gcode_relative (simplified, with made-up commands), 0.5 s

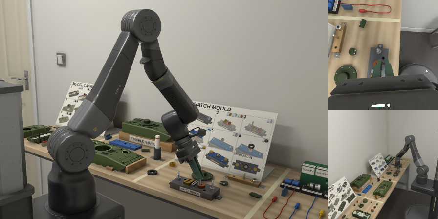R 483 -185 80, 14 -48 -87, -96 -28 0, 9. Base. Camera -489 -840 593, 74 64 -22, 66 -75 2

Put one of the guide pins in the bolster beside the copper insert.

G91 G1 X1.9 Y-7.3 Z-2.7 A0.0 B0.0 C0.0 S0.0
